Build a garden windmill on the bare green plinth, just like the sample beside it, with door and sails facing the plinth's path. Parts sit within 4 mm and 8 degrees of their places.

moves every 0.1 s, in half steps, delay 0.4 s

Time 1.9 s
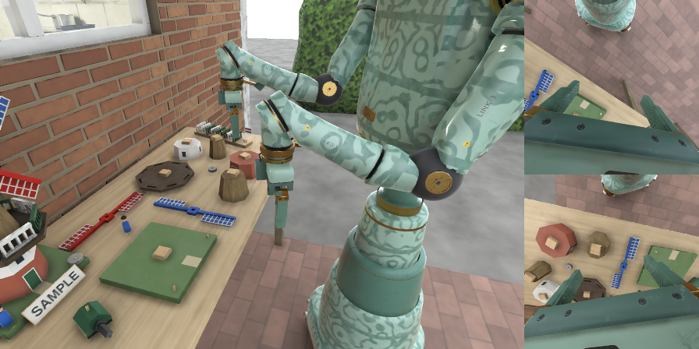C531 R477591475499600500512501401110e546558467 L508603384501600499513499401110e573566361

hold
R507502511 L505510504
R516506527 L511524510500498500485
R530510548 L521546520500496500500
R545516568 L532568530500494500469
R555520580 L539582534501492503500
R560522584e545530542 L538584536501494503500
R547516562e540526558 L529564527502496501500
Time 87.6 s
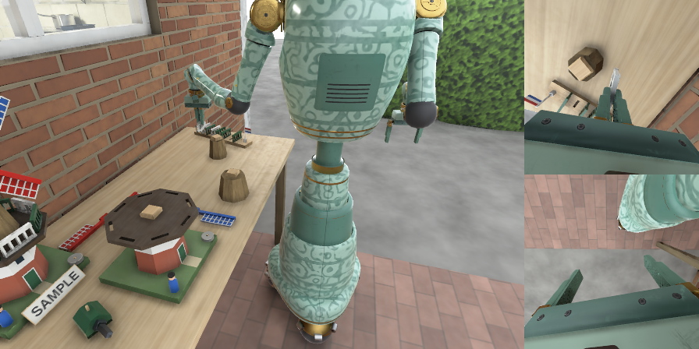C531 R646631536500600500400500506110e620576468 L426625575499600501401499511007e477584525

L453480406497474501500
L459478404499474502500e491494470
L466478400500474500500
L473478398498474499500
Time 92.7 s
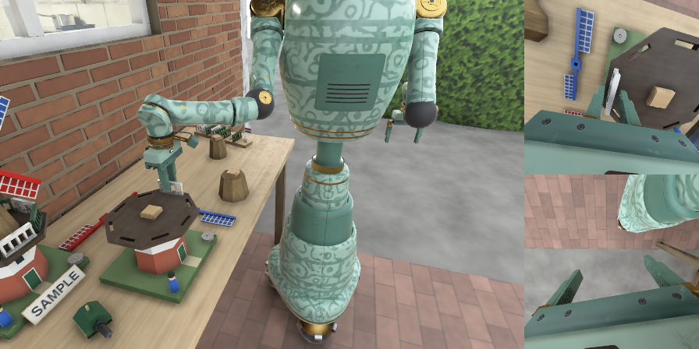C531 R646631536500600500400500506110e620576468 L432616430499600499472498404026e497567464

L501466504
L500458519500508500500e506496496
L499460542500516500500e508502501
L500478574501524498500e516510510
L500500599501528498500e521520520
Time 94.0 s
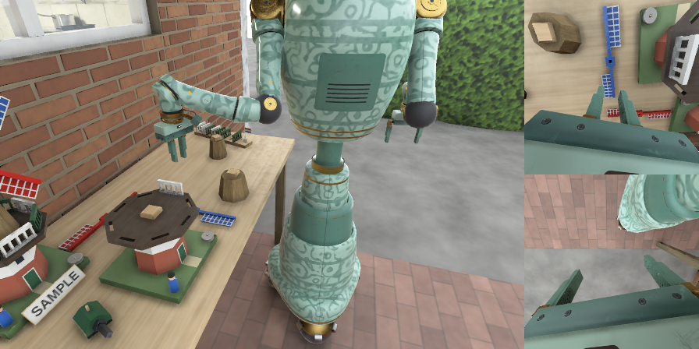C531 R646631536500600500400500506110e620576468 L432612465499600499440498420026e503573470

L508526608502530501500e497522546
L510524609500530500500e497522547
L512520608501530498500e495520547
L516518611501530498500e495518547
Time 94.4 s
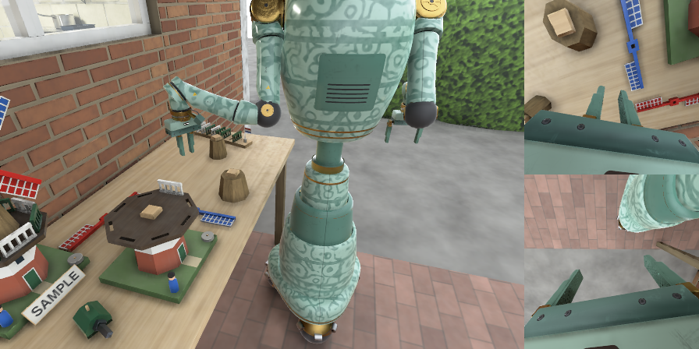C531 R646631536500600500400500506110e620576468 L433619489499600499423498437026e503579480

L518516609500530500500e495516545
L521514608502530501504e495514545
L525510608502530501500e495512547
L527508608500530500497
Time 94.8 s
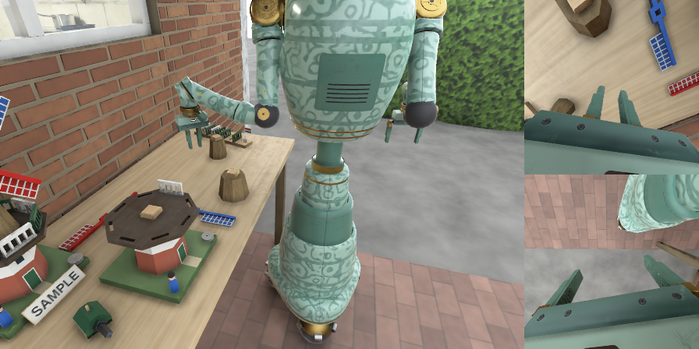C531 R646631536500600500400500506110e620576468 L435624513500600499410499456026e503584490

L529506607500530500500
L534502606503532499500
L536500605503532499500
L538498606500530500500
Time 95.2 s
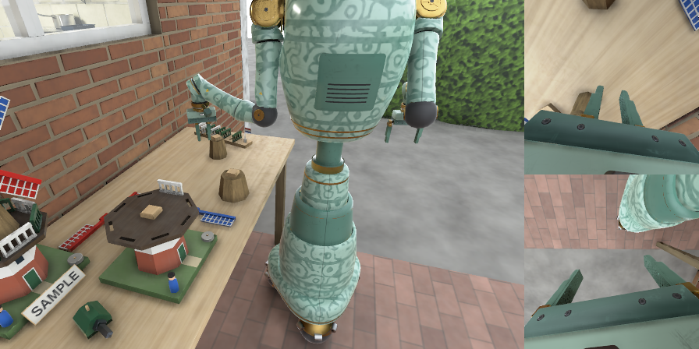C531 R646631536500600500400500506110e620576468 L440627537499600499403499477030e502587501

L541496604500530500500
L541496604503530499500
L541500604503530499500
L541506603502530501500
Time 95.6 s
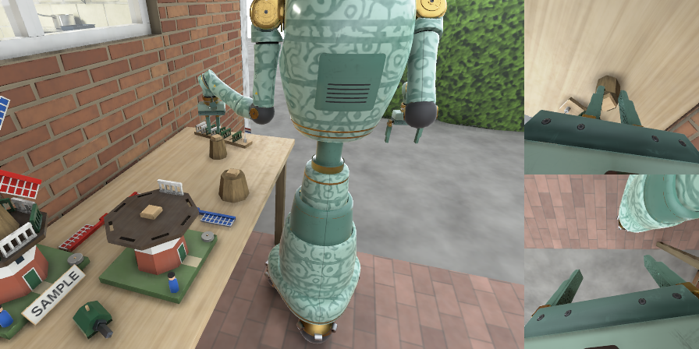C531 R646631536500600500400500506110e620576468 L447628560500600499400500501027e500589511

L541512603502530501500
L542522601503530499500
L538540593503530499500
L531554578502530501500
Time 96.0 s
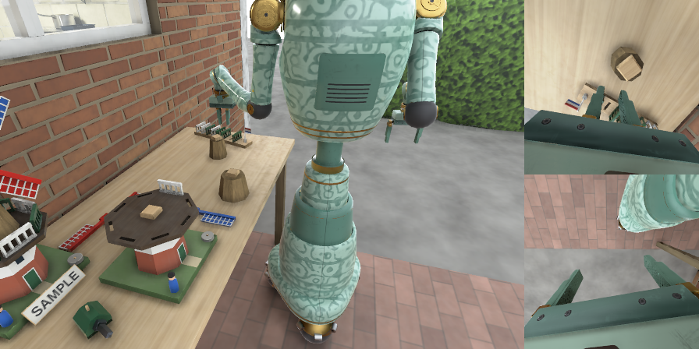C531 R646631536500600500400500506110e620576468 L456628583500600500403500523027e498589524

L519554549502524501500
L509546522503516499500
L502528507
hold
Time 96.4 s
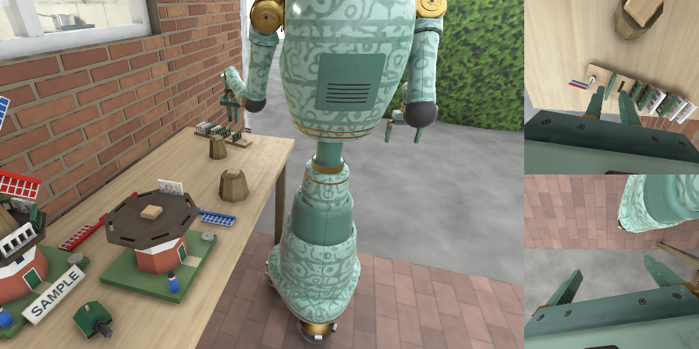C531 R646631536500600500400500506110e620576468 L465635604500600499411500545027e492586536

hold
hold
hold
hold
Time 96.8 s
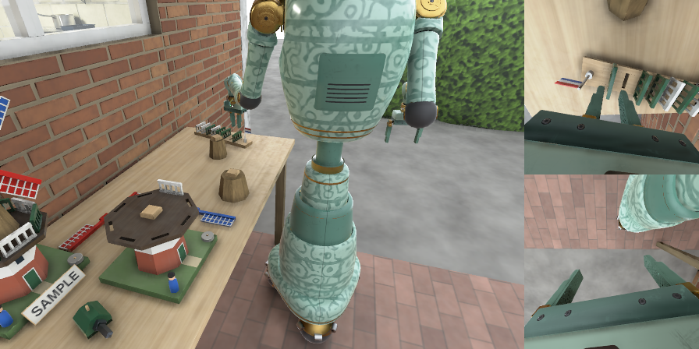C531 R646631536500600500400500506110e620576468 L466643609500600500416500554027e488585540

hold
L500514500
L500528500499500502500
L500538500
L500542500
L500538500
